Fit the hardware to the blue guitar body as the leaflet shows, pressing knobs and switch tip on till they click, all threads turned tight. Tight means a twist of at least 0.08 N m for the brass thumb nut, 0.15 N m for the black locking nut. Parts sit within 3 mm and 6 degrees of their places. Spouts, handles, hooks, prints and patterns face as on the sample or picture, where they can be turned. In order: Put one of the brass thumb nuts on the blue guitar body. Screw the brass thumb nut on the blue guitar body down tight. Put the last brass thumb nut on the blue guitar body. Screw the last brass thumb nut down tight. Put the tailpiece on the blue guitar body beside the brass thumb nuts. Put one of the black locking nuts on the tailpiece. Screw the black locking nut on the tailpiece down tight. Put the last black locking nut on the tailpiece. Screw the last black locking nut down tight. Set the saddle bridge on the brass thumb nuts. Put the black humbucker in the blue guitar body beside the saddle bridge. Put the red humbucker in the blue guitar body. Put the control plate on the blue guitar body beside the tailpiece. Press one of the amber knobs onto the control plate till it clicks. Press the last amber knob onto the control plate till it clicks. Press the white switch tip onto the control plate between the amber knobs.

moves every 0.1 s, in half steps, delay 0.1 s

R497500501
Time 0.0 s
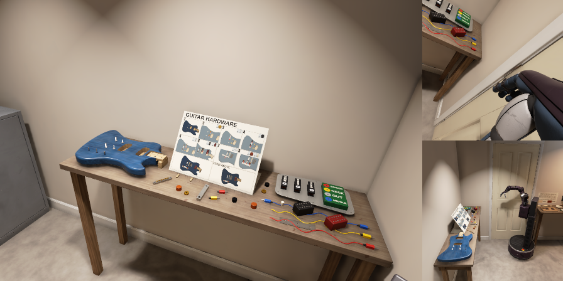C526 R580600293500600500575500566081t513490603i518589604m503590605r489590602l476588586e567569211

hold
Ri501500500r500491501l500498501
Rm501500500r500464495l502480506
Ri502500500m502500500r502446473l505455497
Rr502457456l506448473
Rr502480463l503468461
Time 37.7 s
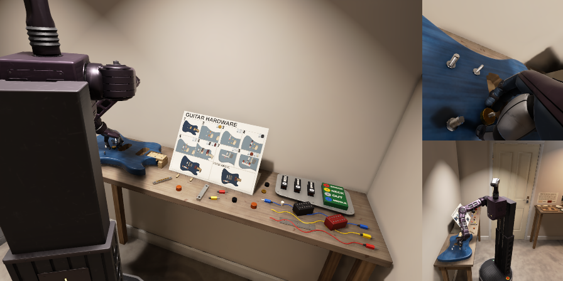C526 R381651516500600500584500555027t512519605i520559605m505559605r492534555l482533550e410562498

R501498498501414498500
R502498496500386500500e565488515
R500500496500386500500e590504512
R499500497500384500500e603512507
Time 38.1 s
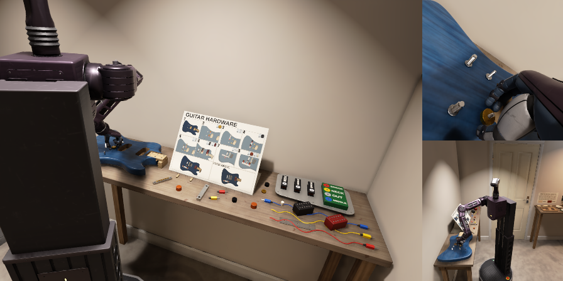C526 R381651516501600500551500586027t512519605i520559605m505559605r492534555l482533550e415559500

R499498497500386500500e614516498
R499498497499384502500e625524488
R500498500499384502500
R500498500502384501500
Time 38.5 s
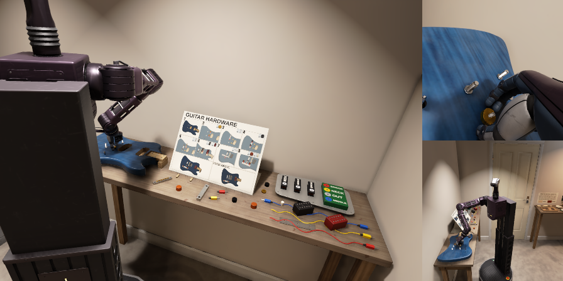C526 R380651516501600499475501597027t512519605i520559605m505559605r492534555l482533550e437562499

R498498499502384501500
R496500498500384500500
R499500502498384499500
R499498502498384499500
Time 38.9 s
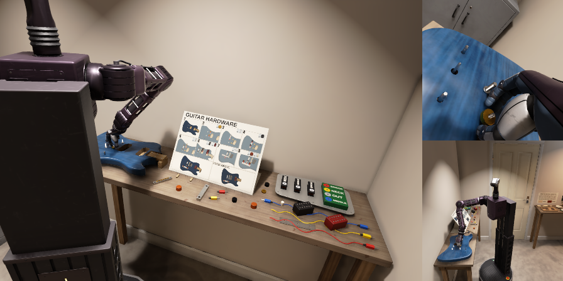C526 R380651516501600501409500542027t512519605i520559605m505559605r492534555l482533550e442555500

R500496500499384502500e460504507
R497496497497384501500e465528500
R498500495498386499500m501502501e467556495
R500500496499384497500e456566490
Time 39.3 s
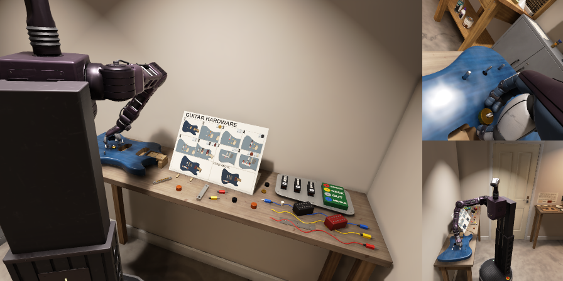C526 R380651516499600501403499475026t512519605i520559605m505558605r492534555l482533550e437556500

R503500497499392497500
R502500496499430497500
R497498497501470498500
hold
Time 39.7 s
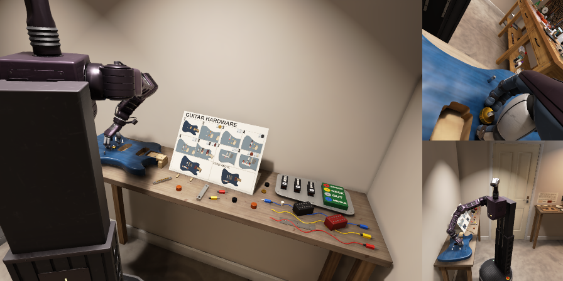C526 R380651516500600500442500418027t512519605i520559605m506559606r492534555l482533550e427566499

R500498496500500500500t500505500i500496501m500494500
hold
Rt500505500i500495500m500494500
Rt500505500i500493500m500494500
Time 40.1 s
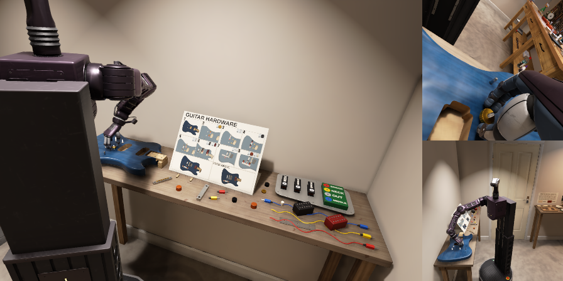C526 R381651516500600500443500418020t512523605i520556606m506555606r492534555l482533550e427566499

Rt500503500i500493500m500496500
Rt500500499i500494500m500499500
Rt501505498i500498498m499497498
Rt501511497i499497498m499495497r500500498l500500499
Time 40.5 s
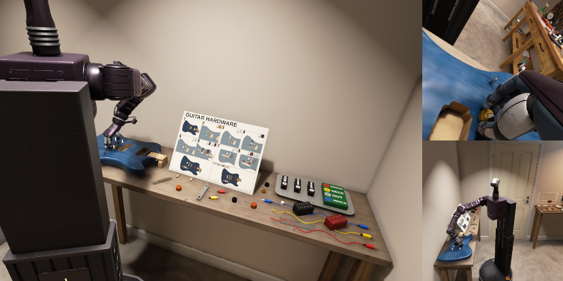C526 R381651516500600500443500418016t512523605i520551606m506553606r492534555l482533550e427566499

R500500500500506500500l500500498
R498500499500542500500i499496499m500495498r500500497l501500498
R498498499502584501500l501500498
R499498497502610501500r500500498l501500498
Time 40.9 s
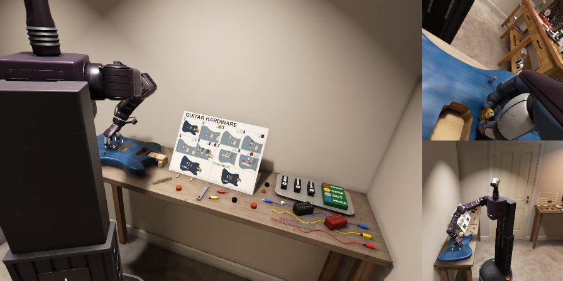C526 R381651516500600500435500424014t513525604i520552606m505552605r492534553l482533548e429566499

R499498497500616500500i499494498r500500498l500500498
R496498498500616500500t501510497m500494498r500500498l500500498
R494498498500614500500t502511497i499494498r500500498l500500498
R494498498501614503500t502513497i499494498m500493498r500500498
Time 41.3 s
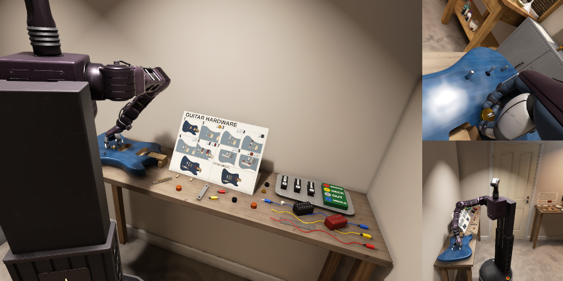C526 R381651516501600500400501498013t512525604i520551605m505552605r492534550l482533546e441555500

R496498500501616503500r500501498l500501498e481480505
R497498501502616501500m500495498e501516498
R498500499501616498500i499496499e522556490
R498500499501616498500e523586482
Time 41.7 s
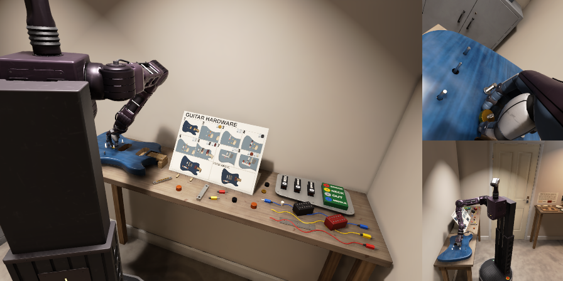C526 R380651516499600500422499562013t511524605i520549605m506551606r492534548l482534544e440553500

R500500500501616498500t504514496r499501499l500501499
R500500500501616498500e461564490
R498500499500616500500e429536498
R498500499500618500500i498494498m499494497r500501499e395494508
